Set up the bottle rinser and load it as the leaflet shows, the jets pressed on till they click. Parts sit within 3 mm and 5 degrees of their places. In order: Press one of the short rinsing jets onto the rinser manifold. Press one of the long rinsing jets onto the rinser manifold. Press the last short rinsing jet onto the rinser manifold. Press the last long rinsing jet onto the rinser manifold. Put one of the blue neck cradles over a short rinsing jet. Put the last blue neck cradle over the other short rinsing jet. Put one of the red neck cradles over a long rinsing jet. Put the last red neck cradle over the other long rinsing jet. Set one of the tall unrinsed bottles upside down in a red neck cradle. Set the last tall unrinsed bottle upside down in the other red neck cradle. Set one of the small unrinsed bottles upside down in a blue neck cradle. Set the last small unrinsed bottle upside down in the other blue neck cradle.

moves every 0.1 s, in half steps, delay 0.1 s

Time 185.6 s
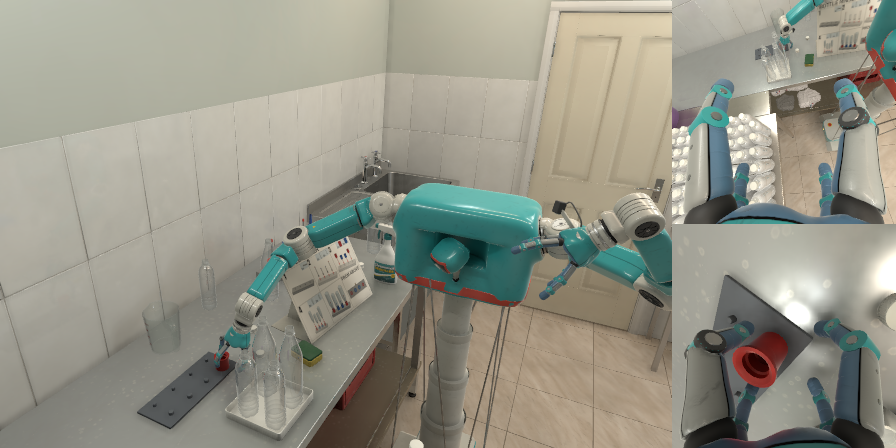C523 R416751558465594497573525436086t500450623i550500623m500550623r450500623e470672616 L606617469431567527504466594126t500573623i573500623m500427623r427500623e688631481

Rt500512500i488500500m500488500r512500500
Rt500502500i497500500m500497500r503500500
Rt500504499i493500499m500493499r508500499
Rt500509498i487500497m500487497r515500497
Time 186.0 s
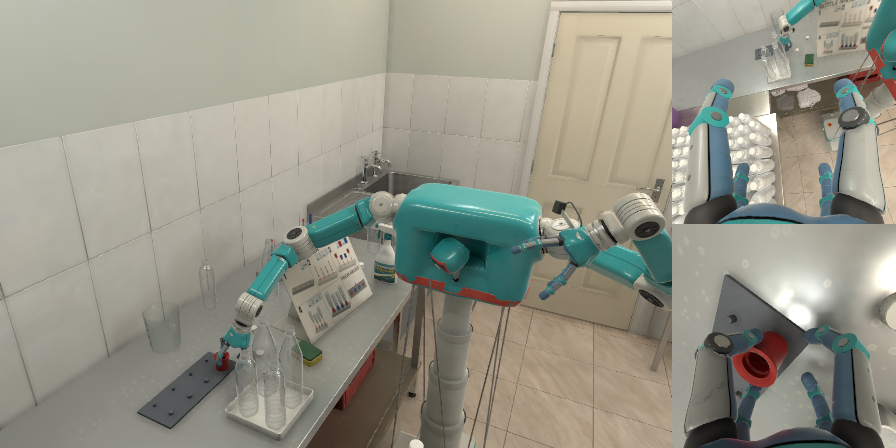C523 R416751558465594497573525436064t500461623i538500623m500539623r459500623e470672616 L606617469431567527504466594126t500573623i573500623m500427623r427500623e688631481

Rt500511497i485500496m500485496r517500496
Rt500509498r516500496
R501490503t500513497i491500498m500491498r520500495
R502478501
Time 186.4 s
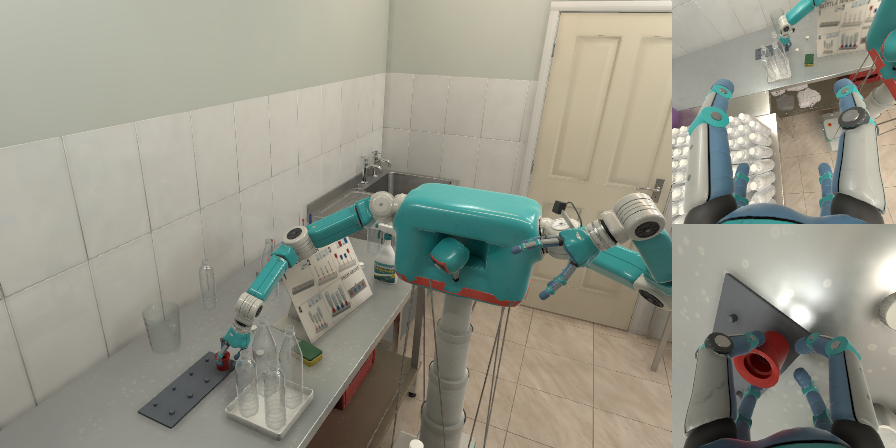C523 R416751558465594497573525436046t500464622i524500619m500524619r462500623e470672616 L606617469431567527504466594126t500573623i573500623m500427623r427500623e688631481

R501460503t500510498i498500500m500498500r517500496
R502442501t500507499i504500502m500504502r513500497
R502424501t500505500i508500503m500508503r510500499
R500404500t500503500i509500503m500509503r508500499
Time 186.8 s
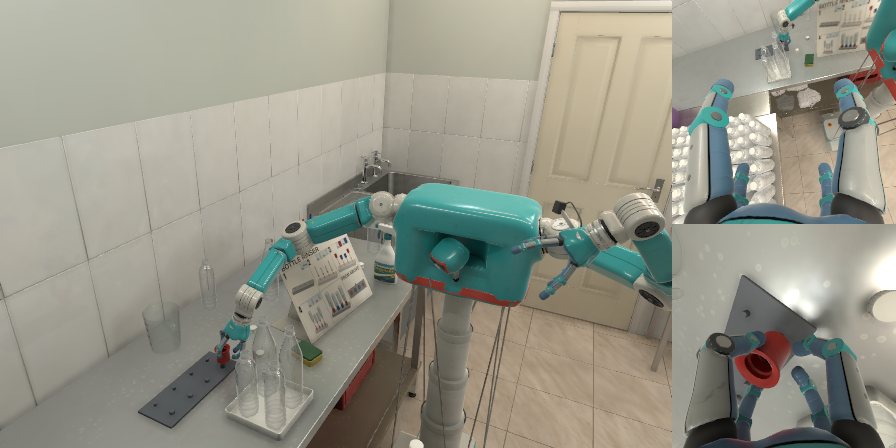C523 R416742558465594497573525436044t500465623i522500620m500523620r463500623e468669618 L606617469431567527504466594126t500573623i573500623m500427623r427500623e688631481

R499390502t500503500i508500502m500508502r506500499
R500386500t500503500i506500501m500506501r505500499
R500386500t500502500i504500501m500504501r504500500
R500388500t500505499i499500500m500499500r507500499
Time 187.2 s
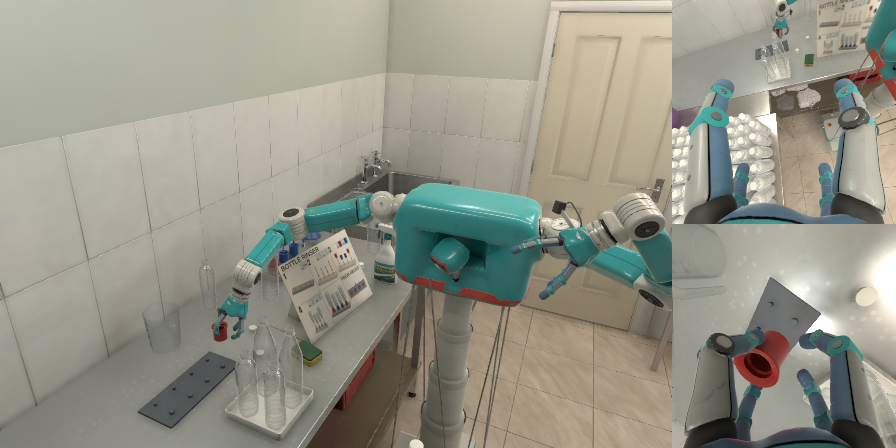C523 R416723558465594497573525436054t500463623i531500622m500531622r462500623e465658623 L606617469431567527504466594126t500573623i573500623m500427623r427500623e688631481

R500388500t500509498i494500498m500494498r513500497
R500386500t500510497i491500497m500491497r515500496
R499386502t500508498i495500498m500495498r513500497
R500386500t500506499i501500500m500501500r510500498
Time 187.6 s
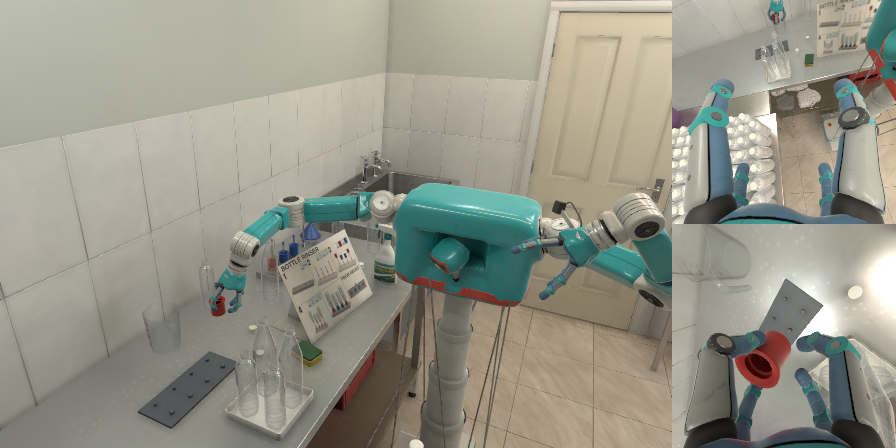C523 R416696558465594497573525436047t500465623i526500621m500526620r463500623e463647625 L606617469431567527504466594126t500573623i573500623m500427623r427500623e688631481

R500396500t500504500i505500502m500505502r508500499
R500416500t500503500i506500502m500506502r506500499
R501444503t500503499i505500501m500505501r505500499
R501472503t500502499i504500501m500504501r504500499
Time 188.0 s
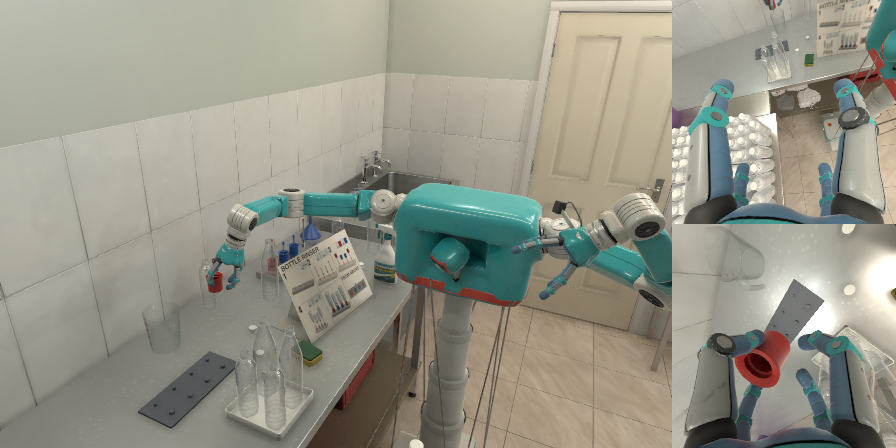C523 R416676557465594497573525436053t500464623i530500622m500530622r462500623e462639624 L606617469431567527504466594126t500573623i573500623m500427623r427500623e688631481

Rt500504499i501500500m500501500r507500499
Rt500508499i495500499m500495499r512500498
Rt500512498i489500497m500489497r517500496
Rt500512497i488500496m500488496r519500495
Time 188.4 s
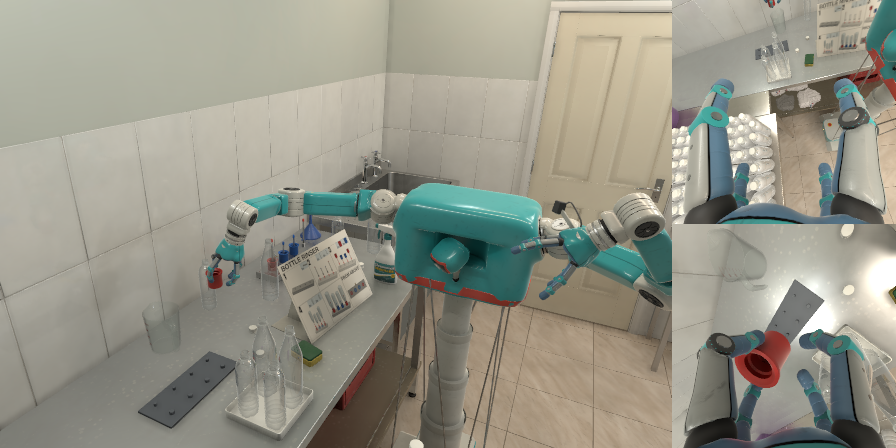C523 R416675557465594497573525436054t500464623i531500622m500531622r462500623e462638624 L606617469431567527504466594126t500573623i573500623m500427623r427500623e688631481

Rt500509498i495500499m500495499r515500497
R501500503t500506498i503500501m500503501r511500497
Rt500504499i508500502m500508502r509500498
Rt500502499i508500502m500508502r507501498
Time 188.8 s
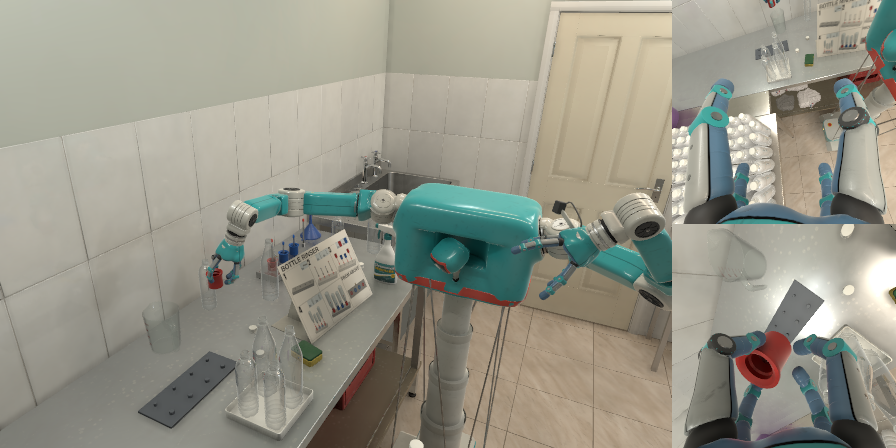C523 R416675558465594497573525436045t500465623i524500620m500524620r462500623e462638624 L606617469431567527504466594126t500573623i573500623m500427623r427500623e688631481

Rt500502500i507500502m500507502r505501499
Ri505500501m500505501
Rt500506499i498500500m500498500r509501499
Rt500511498i492500498m500492498r515500497 B497500500
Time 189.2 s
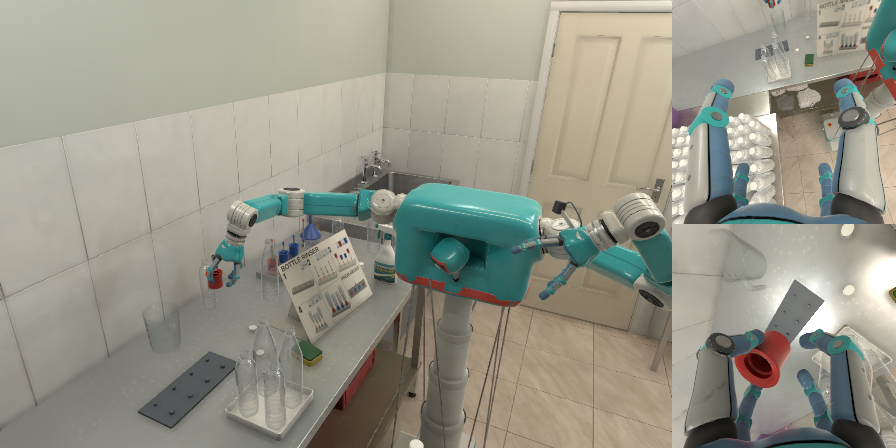C523 R416675558465594497573525436055t500463623i531500622m500531622r462500623e462638624 L606617469431567527504466594126t500573623i573500623m500427623r427500623e688631481

Rt500513497i489500497m500489497r518500496 B491500500
Rt500510497i494500498m500494498r515500496 B484500500
Rt500506498i501500500m500501500r511500497 B477500500
Rt500504499i506500502m500506502r508500498 B471500499
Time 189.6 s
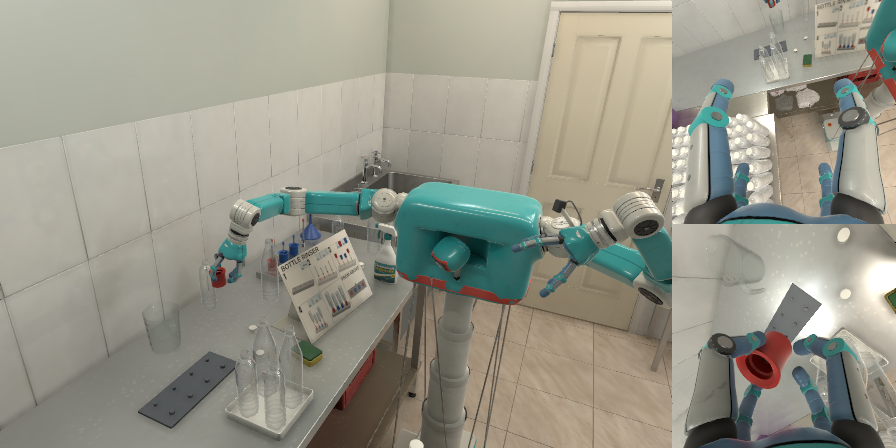C523 R417675560465594497573525436044t500465623i522500620m500523620r463500623e464638627 L607617471431567527504465594126t500573623i573500623m500427623r427500623e689631484

Rt500503500i508500502m500508502r506501499 B465500499
Rt500502500i507500502m500507502r505501499 B459500499
Ri506500501m500506501r504501500 B453500498
Rt500504499i502500500m500502500r506501499 B448500498
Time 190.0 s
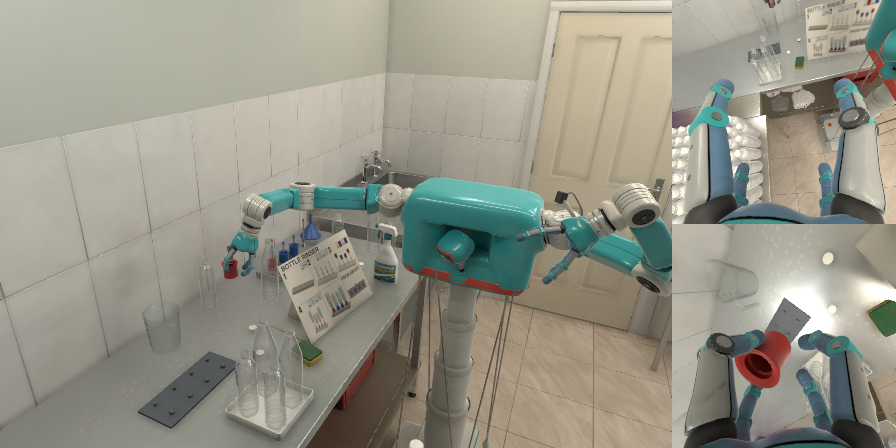C523 R425675576465594497573525436053t500464623i530500622m500530622r462500623e471638640 L615617487431567527504465594126t500573623i573500623m500427623r427500623e696631497

Rt500507499i496500499m500496499r511501498 B443500498
Rt500510497i490500497m500490497r516501496 B438500498
Rt500511497i489500497m500489497r518501495 B435500498
Rt500508498i496500499m500496499r514501497 B432500498
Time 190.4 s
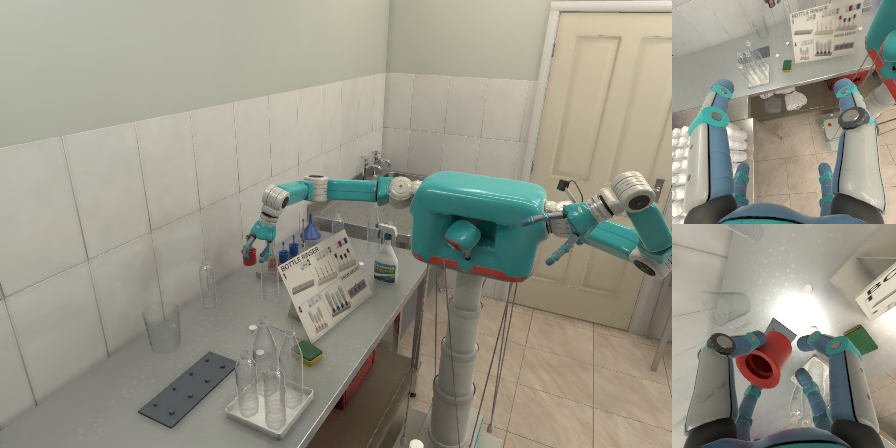C523 R436675599465594497572525436047t500465623i526500621m500526621r463500623e482638662 L626617509431567528504465594126t500573623i573500623m500427623r427500623e707631519

Rt500505499i503500501m500503501r510501498 B430500498
Rt500503500i507500502m500507502r508501499 B428500498
Rt500502500i508500502m500508502r506501499 B427500498
Ri506500502m500506502r505501500 B426500498
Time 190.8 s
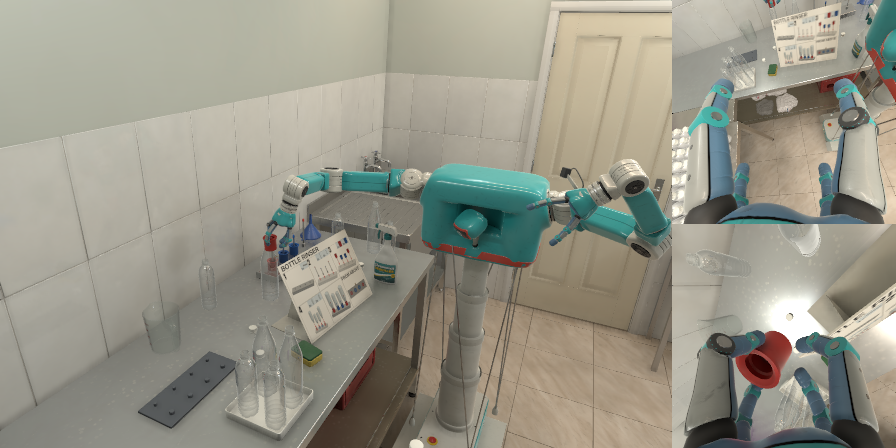C523 R448675623465594498572525436048t500464623i526500621m500526621r463500623e496638690 L638617533431567528504465594126t500573623i573500623m500427623r427500623e720631545

Rt500502499i505500501m500505501r504501499 B425500498
Rt500504499i501500500m500501500r507501499 B426500498
Rt500506499i496500499m500496499r510501498 B428500498
Rt500510498i491500498m500491498r514501497 B430500498
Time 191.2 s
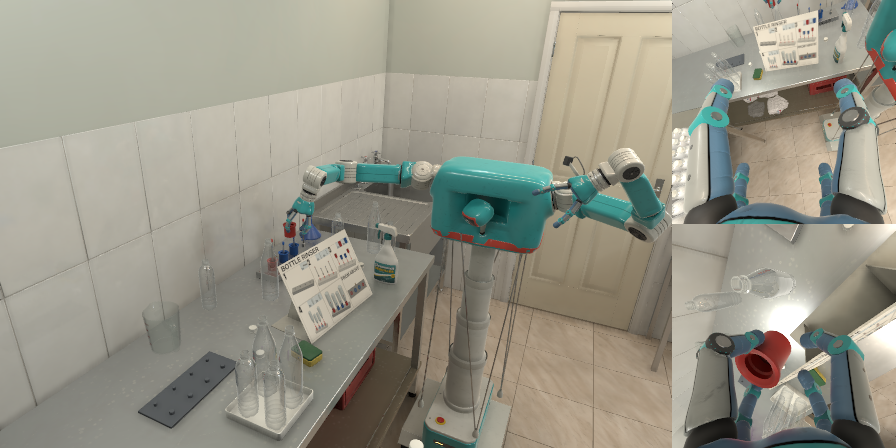C523 R465675656465594497572525435055t500464623i532500622m500532622r462500623e510638718 L654617565431567528505466594126t500573623i573500623m500427623r427500623e734631573

Rt500512498i489500497m500489497r517501496 B433500498
Rt500509498i495500498m500495498r514501496 B436500498
Rt500506499i502500501m500502501r511501498 B439500497
Rt500503499i507500502m500507502r508501498 B444500497
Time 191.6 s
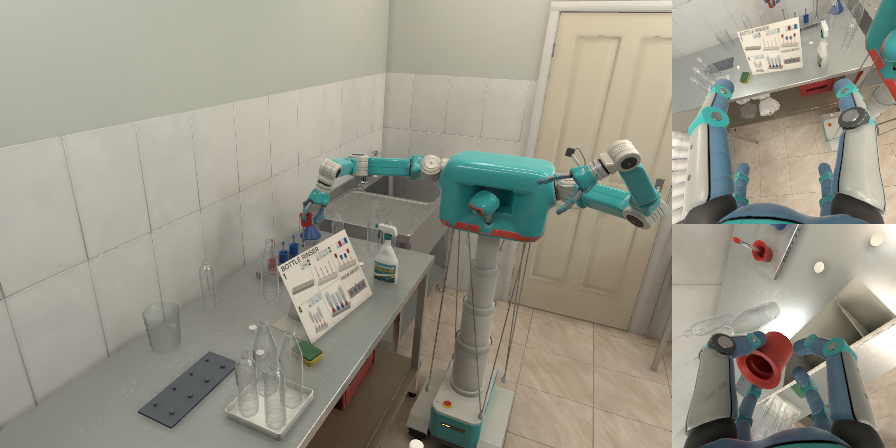C523 R476675678465594498572525435043t500466623i522500620m500523620r463500623e524638744 L665617587431567528505466594126t500573623i573500623m500427623r427500623e747631599

Rt500502500i508500502m500508502r506501499 L500498500 B449500497
Ri506500501m500506501r505501499 B454500498
Rt500502500i505500501m500505501r504501499 B459500498
B464500498
